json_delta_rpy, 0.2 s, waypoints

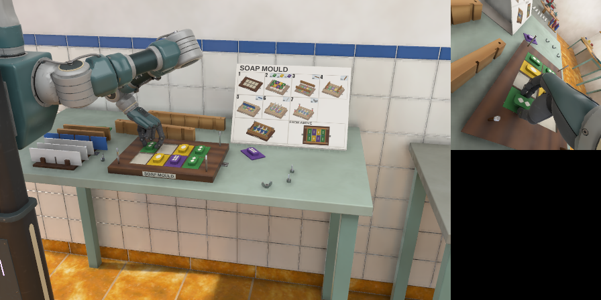R 419 -211 37, 0 0 -100, -4 -100 0, 31, tips 14 24 124, 24 69 126, 6 70 125, -10 40 58, -22 40 52. Base. Camera -939 -773 669, 89 19 -42, 21 -98 -1

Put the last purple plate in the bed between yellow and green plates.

{"arm": {"position": {"x": -0.7, "y": 0.5, "z": 2.4}, "rotation": {"roll": -0.5, "pitch": -0.2, "yaw": 0.0}, "grip": 0.38, "thumb": {"thumb_x": 1.0, "thumb_y": -5.0, "thumb_z": 0.0}, "index": {"index_x": -1.0, "index_y": 5.0, "index_z": 0.0}, "middle": {"middle_x": 0.0, "middle_y": 5.0, "middle_z": 0.0}, "ring": {"ring_x": -0.1, "ring_y": -0.2, "ring_z": 3.7}, "little": {"little_x": 1.0, "little_y": -2.0, "little_z": 4.0}}, "base": {"forward": -0.2, "left": -0.7, "turn_left": 0.0}}
